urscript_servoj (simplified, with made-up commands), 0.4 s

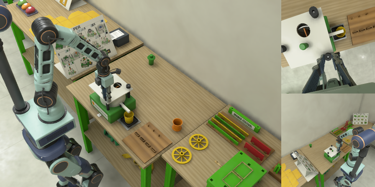R joints 35 6 25 137 -5 37 -5, 334 -59 974, 0 0 -100, -2 -100 0, 26. Torso joints 382. Base. Camera -288 -1111 2264, 44 53 -72, 77 -64 0
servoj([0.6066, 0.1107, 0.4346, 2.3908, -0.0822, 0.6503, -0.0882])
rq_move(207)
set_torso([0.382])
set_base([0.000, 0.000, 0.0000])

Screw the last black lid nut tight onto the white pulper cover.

servoj([0.4991, 0.1045, 0.3276, 2.3934, -0.0706, 0.6456, 0.8070])
rq_move(255)
